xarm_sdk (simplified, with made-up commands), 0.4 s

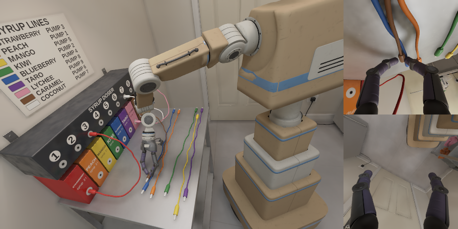R 271 -345 285, 0 0 -100, 0 100 0, 126, tips 0 -74 146, 0 74 147. L -6 691 21, -53 31 -79, -71 -68 21, 12, tips 0 16 145, 0 -13 144. Base. Camera -477 569 609, 82 -8 -57, -25 -94 -22
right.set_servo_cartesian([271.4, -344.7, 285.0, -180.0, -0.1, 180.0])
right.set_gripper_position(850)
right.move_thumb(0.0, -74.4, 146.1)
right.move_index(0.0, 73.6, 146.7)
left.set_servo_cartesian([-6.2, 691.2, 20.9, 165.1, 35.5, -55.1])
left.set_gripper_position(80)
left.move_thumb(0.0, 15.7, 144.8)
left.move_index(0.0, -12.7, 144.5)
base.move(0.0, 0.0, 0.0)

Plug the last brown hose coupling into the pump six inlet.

right.set_servo_cartesian([271.6, -344.5, 285.0, -180.0, 0.0, 179.9])
left.set_servo_cartesian([8.6, 705.8, 19.3, 167.5, 36.0, -53.6])
left.set_gripper_position(155)
left.move_thumb(0.0, 20.6, 146.2)
left.move_index(0.0, -19.4, 146.4)
